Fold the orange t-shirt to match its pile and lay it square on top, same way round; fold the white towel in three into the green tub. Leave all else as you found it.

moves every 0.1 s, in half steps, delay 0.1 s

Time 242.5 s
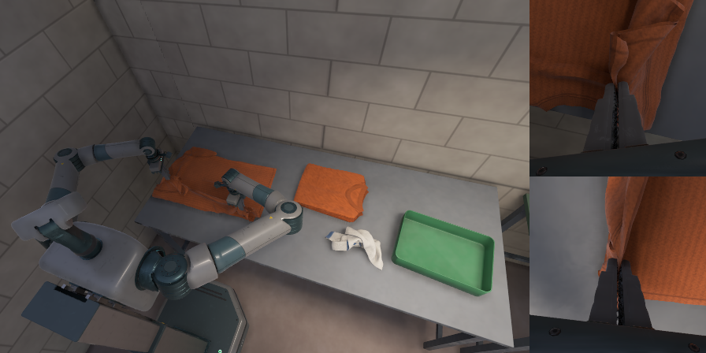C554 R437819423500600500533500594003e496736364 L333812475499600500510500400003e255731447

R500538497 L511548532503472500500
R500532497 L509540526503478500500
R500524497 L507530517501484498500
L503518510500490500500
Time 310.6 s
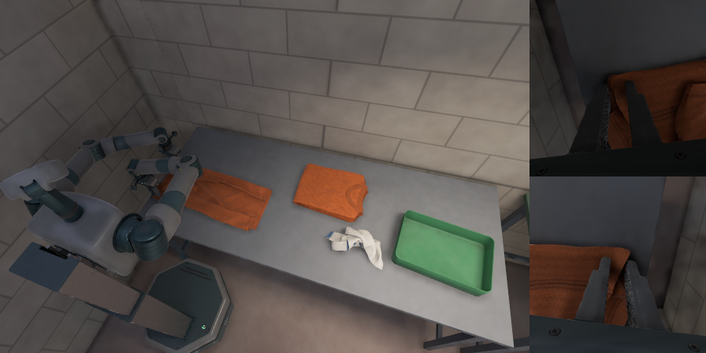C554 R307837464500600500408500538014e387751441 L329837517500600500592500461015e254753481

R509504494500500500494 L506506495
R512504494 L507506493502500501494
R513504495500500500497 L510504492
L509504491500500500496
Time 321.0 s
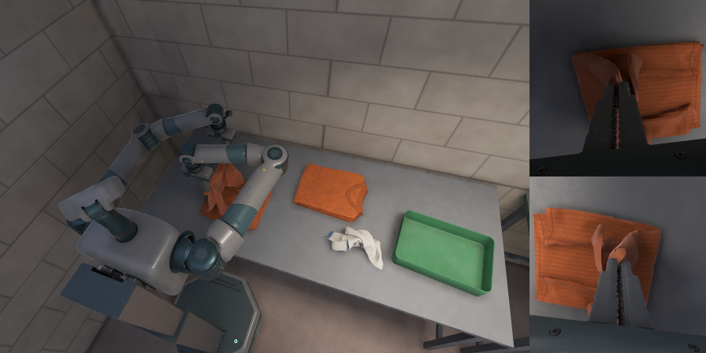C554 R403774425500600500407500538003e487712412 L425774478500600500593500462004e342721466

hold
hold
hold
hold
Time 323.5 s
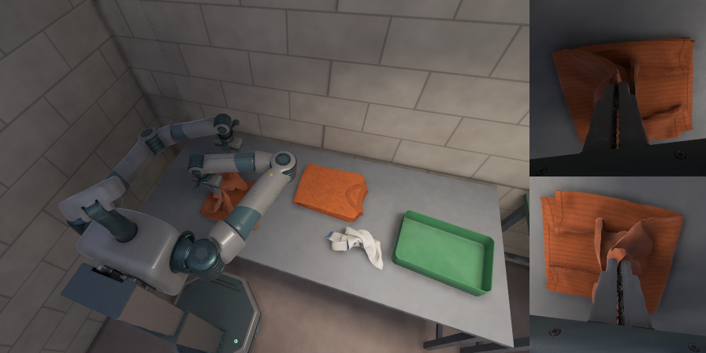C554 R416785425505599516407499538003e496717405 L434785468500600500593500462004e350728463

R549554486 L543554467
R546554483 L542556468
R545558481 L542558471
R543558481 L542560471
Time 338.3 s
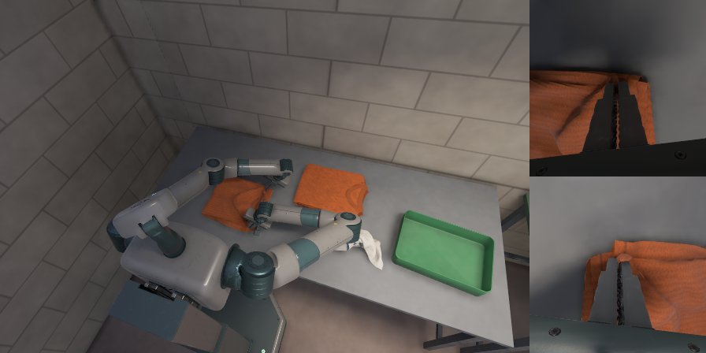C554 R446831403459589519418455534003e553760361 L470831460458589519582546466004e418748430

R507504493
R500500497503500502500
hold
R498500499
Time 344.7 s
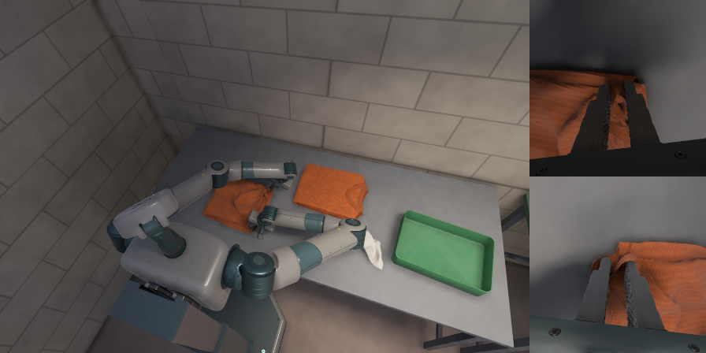C554 R449832402459589520418454533018e555761357 L473831459458589520582546466018e420749428

R532496486494500484500 L533496484494500484500
R537492482491500481500 L537492482494502481500e499492504
R537484482492500480500 L537484482492500480500e493484510
R533476484491500479506 L533474484491500479506e486484517
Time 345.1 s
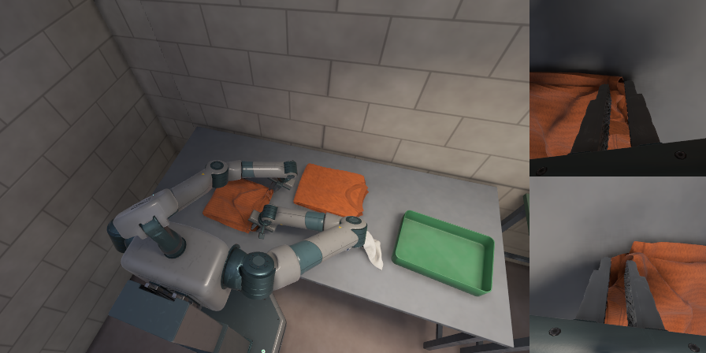C554 R454831400466592517414462535018e555757359 L478831456466592518585539465018e419748429

R522468489492500480500 L524468487491500481500e479484519
R512464494491500481506 L512462489491500481505
R505460496492500484500 L503460492492500484500
R500458497493500485506 L497458493493500485507
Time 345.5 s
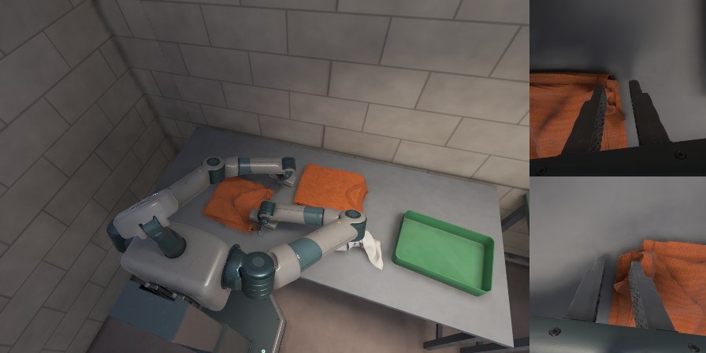C554 R458826398476596513411473536036e554753364 L481825455476596513589527463036e415745433

R496454499493500485500e479462551 L493456493493500485500
R492454501493500485506e475460556 L489452495493500485505
R486450502492500487500 L486448495492500487500
R482448505492500487506 L482446497492500487506
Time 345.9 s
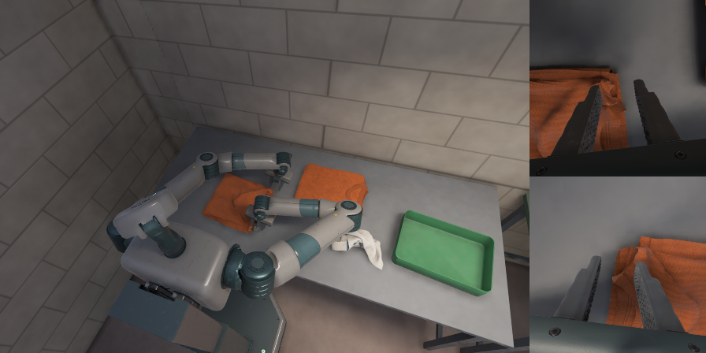C554 R457820399482598510410480537042e551747372 L480819454482598510590521462041e408743438

R478444507492500487500 L478444497492500487500
R474442509493498485506 L473444496492500487506
R469438510493498485500 L468440497492498487500
R462436512493500485506 L461438500492498487506
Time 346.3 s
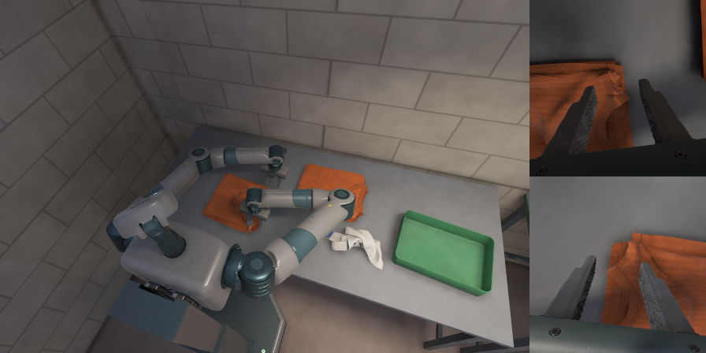C554 R454812400489599506408487537054e544741382 L477811454489599506592513462053e400740443

R455434515493500485500 L454432502492500487500e425478533
R450432519492500487504 L449432503493500485505e423474534
R447434519492500487500 L446434504494500488500
R447438519494500488500 L448440505494500488500
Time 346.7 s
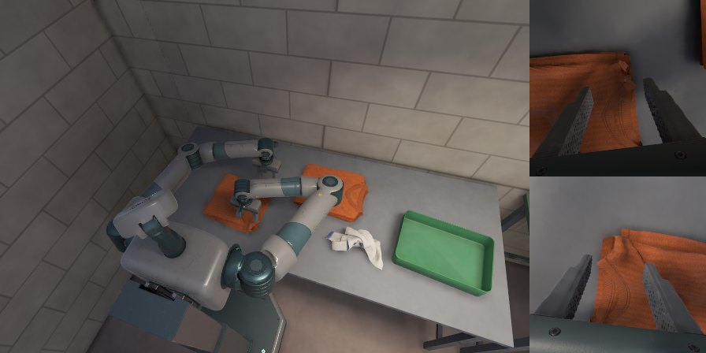C554 R447802403496600502408495538064e534733393 L470801455496600503592505462064e388737448

R455448515 L454450502
R465460512497500493500 L464460502496500495500
R477476506498500496500 L477474501
R489488502500500497503 L488486499498500499500
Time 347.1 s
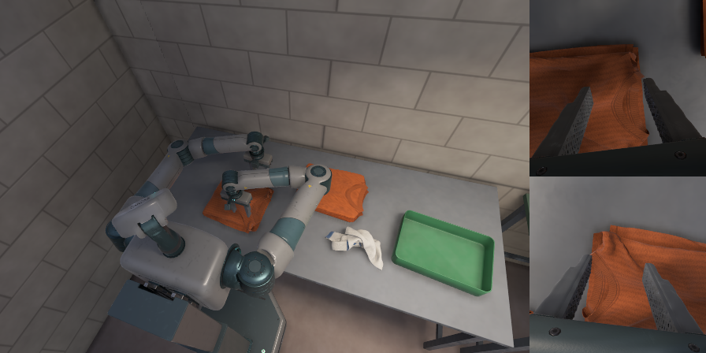C554 R441795405500600500408500538064e525728400 L464795455500600501592500462064e380734451

hold
R498496499500500500500
hold
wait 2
L498498499
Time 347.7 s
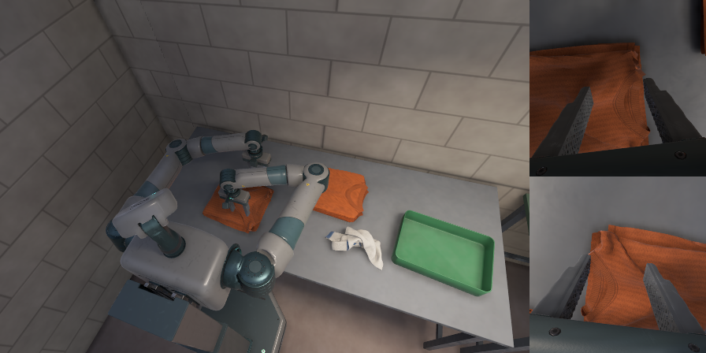C554 R440794405500600500407501538067e524727400 L464794455500600500592500462064e379734451

hold
hold
hold
hold
R501500498 L500498497
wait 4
R505508496 L507508497500500500503
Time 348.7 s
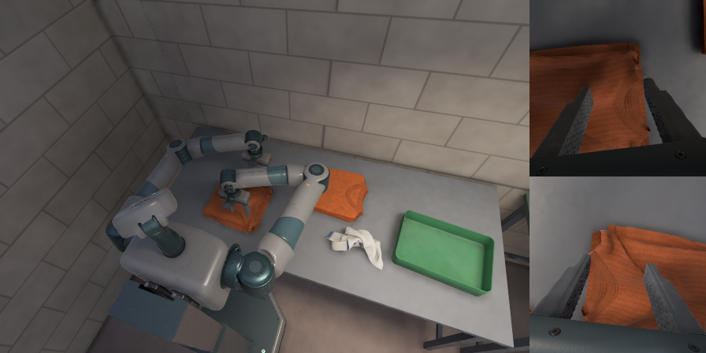C554 R441795405500600500407501538067e524728400 L464794455500600500592500462064e379734451

R512518496502500501500 L512518496502500501504
R523536494502502504500 L524536497502502504500
R531550495503502507503 L531552497503502507500
R536570494504504508500 L536570498503504507500
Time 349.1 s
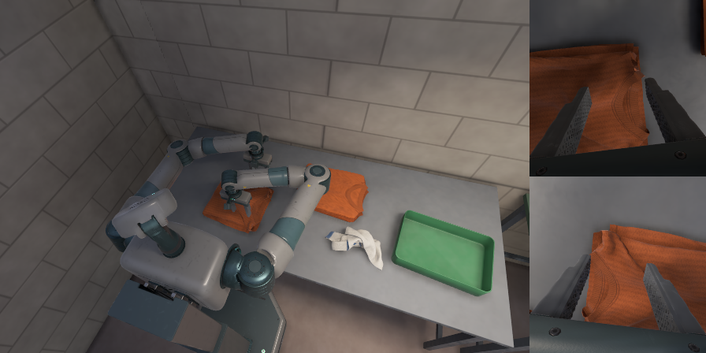C554 R443798405500600500408500538067e528731397 L466798455499600500592501461068e383736450

R536582494503504510500 L538584498504504508504
R531592495506506509500 L531592497504504508500
R520596497506506509500 L521598498504504508500
R510600497 L510598500e531544477
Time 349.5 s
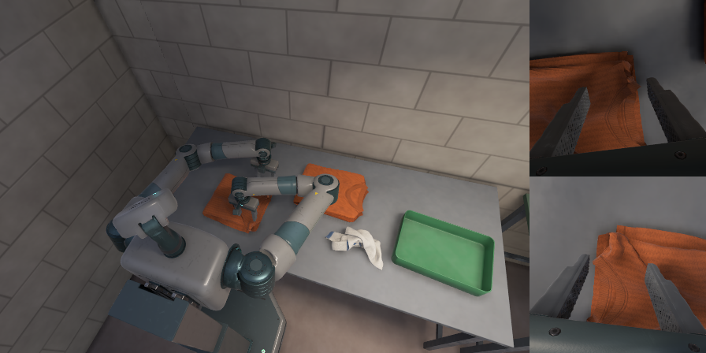C554 R448810405495600502409494540070e535741390 L471810455494600502591506460072e391742446

R503600500502502504500e508562471 L501600498
R496596499 L497594500
R494586501 L494586498
R493568500 L493568500
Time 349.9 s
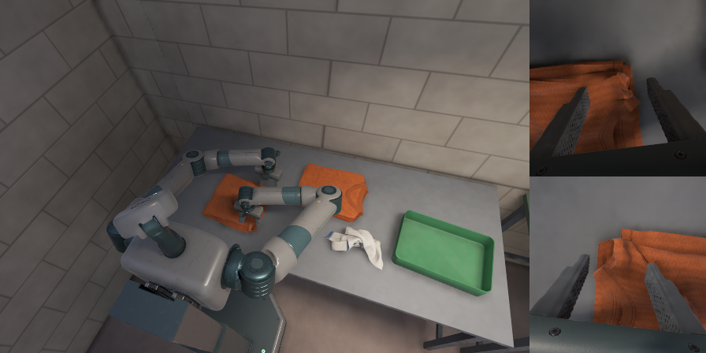C554 R449825405492600503409492542070e536750386 L472825455492600503591508459072e393749443

R493552500 L493552500
R496530499 L494530501
hold
R498504499
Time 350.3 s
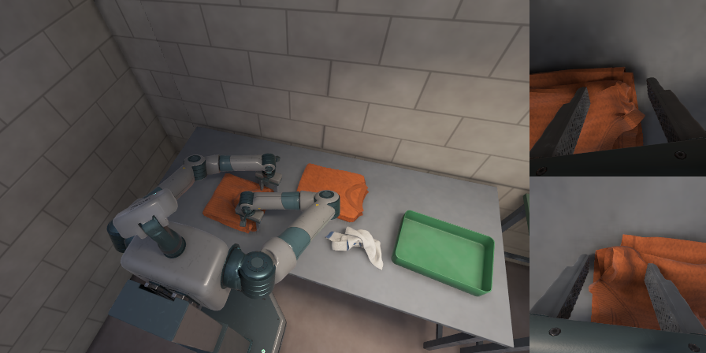C554 R448833405492600503409492542070e535754385 L472833455493600503591508459072e393753442

hold
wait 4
R496498499
hold
hold
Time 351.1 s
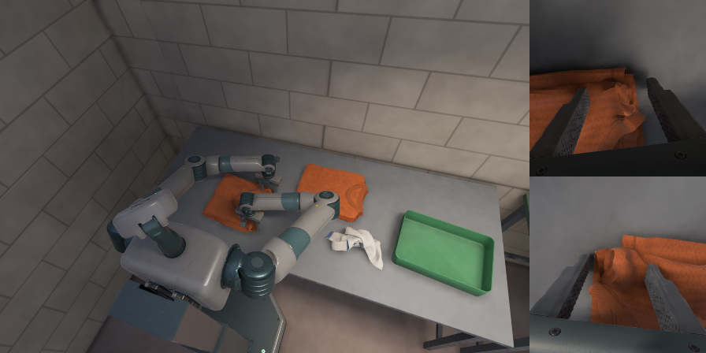C554 R448834405492600504409492542070e535754385 L471834456493600503591508459072e393753442

hold
hold
R498502499 L498500499
R498506499 L496504499
R498510499 L494510501
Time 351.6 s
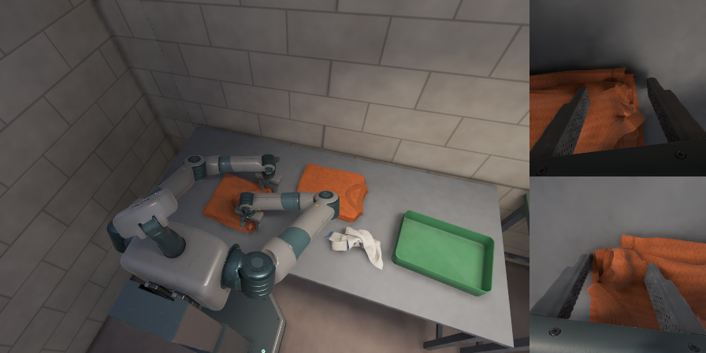C554 R448834405492600503409492542070e534755385 L471834456493600503591508459072e393753442

R498512499 L493512500
R498512499 L493512500
R498510499 L496510499
R498508499 L496510499
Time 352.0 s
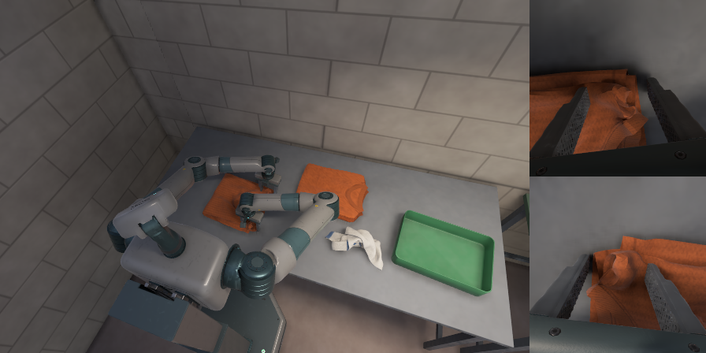C554 R448836405492600504409492542070e534756385 L471836456493600503591508459072e392754442

R498506499 L498510499
L497508498
L497508498
R498502499
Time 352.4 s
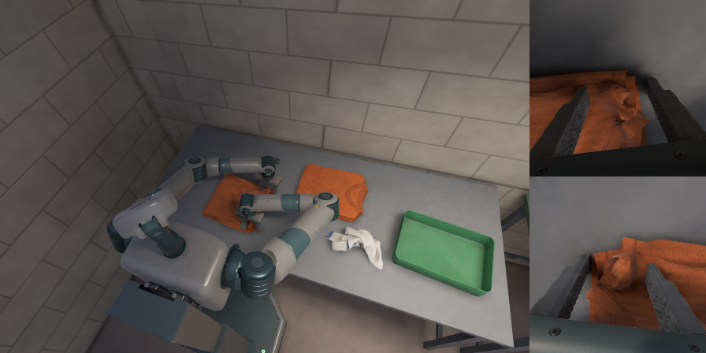C554 R448837405492600504409491542070e534756384 L471837456493600503591508459072e392755441

L497504498
R498504499
hold
hold
L497504500
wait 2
L497504498
hold
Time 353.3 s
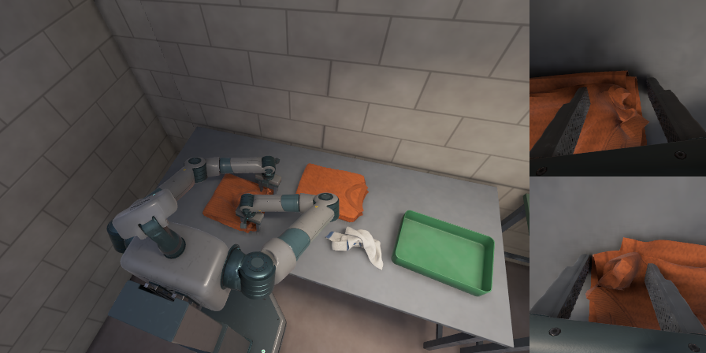C554 R447837405492600504409491541070e534756384 L471837456492600503591508459072e393755441

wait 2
R500502497500500500500 L497504498500500500500
R498504499500500503500 L497506498502500501500
R496504499502500504500 L496506499
R494504501502500504500 L492504501503500502500
R490502503502500504491 L486504502502500504492
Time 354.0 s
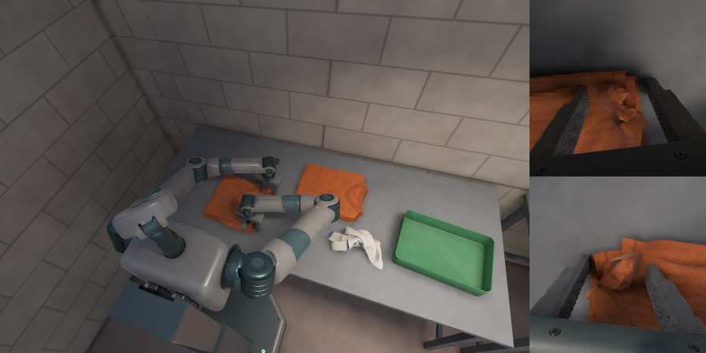C554 R447837405490599505410489541070e535757383 L471837456491600504591510459072e393755441

R488502504502500504500 L482504505
R488502504502500504491 L481504506502500504492
R488502504501500506500 L481504506504500505500
R488502504501500506492 L484502506503500507492
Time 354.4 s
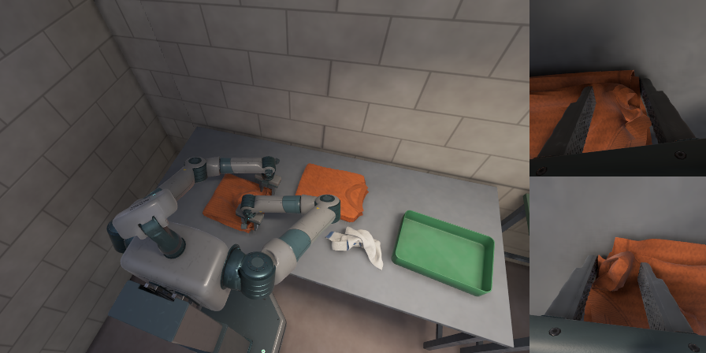C554 R445837406486599506410485541045e536758383 L468837457489599506590512459051e393755441

R488502504503500507500 L484504506504500508500
R488504504504500508493 L485502504503500507492
R488502504504500508500 L484502506504500508500
R489502502505500511492 L485502504504500508492
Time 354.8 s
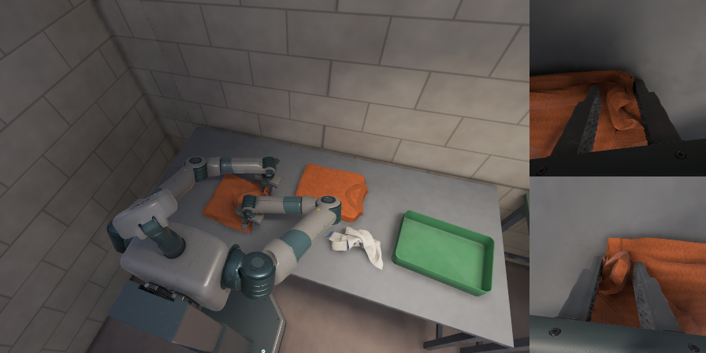C554 R444837407483598508411481541038e537758381 L467837457486599507590516459042e394754441

R488502504505500511500 L485502504505500511500
R489502502505500513494 L488502504505500511492
R489502502507500515500 L488502504506500512500
R489502502507500515493 L488502504505500511492
